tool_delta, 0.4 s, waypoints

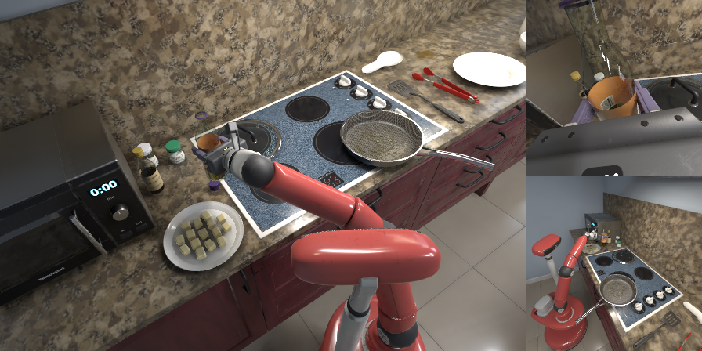R -213 588 671, -67 21 71, 73 2 69, 61. Camera 1686, -7 73 68, 100 9 0

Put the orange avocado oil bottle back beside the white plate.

R473433564501501499490
